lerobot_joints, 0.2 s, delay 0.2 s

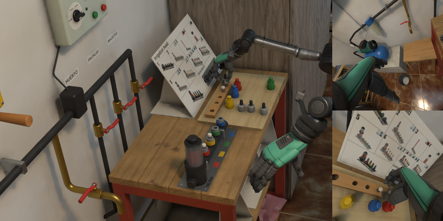R joints 17 40 17 77 26 -65 13, 503 -602 851, 2 0 -100, 83 -56 2, 22, tips 15 28 124, 24 65 125, 7 65 125, -10 40 66, -21 39 60. L joints 55 86 -36 132 67 -81 55, 428 305 1075, 0 0 -100, -99 -17 0, 96, tips 15 12 123, 21 -106 124, 4 -106 125, -13 -107 122, -28 -104 102. Torso joints 283. Base. Camera 594 1346 1970, 7 -84 -54, -99 -1 -11
{"right_j1.pos": 17.0, "right_j2.pos": 40.4, "right_j3.pos": 17.3, "right_j4.pos": 76.9, "right_j5.pos": 26.0, "right_j6.pos": -64.7, "right_j7.pos": 13.2, "right_grip.pos": 23, "right_thumb_x.pos": 14.8, "right_thumb_y.pos": 28.1, "right_thumb_z.pos": 123.9, "right_index_x.pos": 23.9, "right_index_y.pos": 64.9, "right_index_z.pos": 125.1, "right_middle_x.pos": 6.5, "right_middle_y.pos": 65.5, "right_middle_z.pos": 125.1, "right_ring_x.pos": -9.5, "right_ring_y.pos": 40.2, "right_ring_z.pos": 65.8, "right_little_x.pos": -21.4, "right_little_y.pos": 38.9, "right_little_z.pos": 59.5, "left_j1.pos": 54.6, "left_j2.pos": 85.8, "left_j3.pos": -35.7, "left_j4.pos": 132.2, "left_j5.pos": 67.4, "left_j6.pos": -80.9, "left_j7.pos": 54.5, "left_grip.pos": 100, "left_thumb_x.pos": 15.1, "left_thumb_y.pos": 12.0, "left_thumb_z.pos": 123.1, "left_index_x.pos": 21.1, "left_index_y.pos": -105.7, "left_index_z.pos": 124.2, "left_middle_x.pos": 4.0, "left_middle_y.pos": -106.2, "left_middle_z.pos": 125.3, "left_ring_x.pos": -12.5, "left_ring_y.pos": -106.9, "left_ring_z.pos": 121.5, "left_little_x.pos": -28.1, "left_little_y.pos": -104.4, "left_little_z.pos": 102.2, "t1.pos": 283.2, "forward.pos": 0.0, "left.pos": 0.0, "turn_left.pos": 0.0}

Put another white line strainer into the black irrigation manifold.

{"right_j1.pos": 17.5, "right_j2.pos": 40.1, "right_j3.pos": 16.9, "right_j4.pos": 75.5, "right_j5.pos": 26.0, "right_j6.pos": -63.7, "right_j7.pos": 12.8, "right_grip.pos": 23, "right_thumb_x.pos": 14.8, "right_thumb_y.pos": 27.9, "right_thumb_z.pos": 123.9, "right_index_x.pos": 23.9, "right_index_y.pos": 64.7, "right_index_z.pos": 125.1, "right_middle_x.pos": 6.5, "right_middle_y.pos": 65.5, "right_middle_z.pos": 125.1, "right_ring_x.pos": -9.5, "right_ring_y.pos": 40.2, "right_ring_z.pos": 65.8, "right_little_x.pos": -21.4, "right_little_y.pos": 38.9, "right_little_z.pos": 60.0, "left_j1.pos": 54.6, "left_j2.pos": 85.7, "left_j3.pos": -35.7, "left_j4.pos": 132.2, "left_j5.pos": 67.4, "left_j6.pos": -80.9, "left_j7.pos": 54.5, "left_grip.pos": 100, "left_thumb_x.pos": 15.1, "left_thumb_y.pos": 12.0, "left_thumb_z.pos": 123.1, "left_index_x.pos": 21.1, "left_index_y.pos": -105.7, "left_index_z.pos": 124.2, "left_middle_x.pos": 4.0, "left_middle_y.pos": -106.2, "left_middle_z.pos": 125.3, "left_ring_x.pos": -12.5, "left_ring_y.pos": -106.9, "left_ring_z.pos": 121.5, "left_little_x.pos": -28.1, "left_little_y.pos": -104.4, "left_little_z.pos": 102.2, "t1.pos": 283.2, "forward.pos": 0.0, "left.pos": 0.0, "turn_left.pos": 0.0}
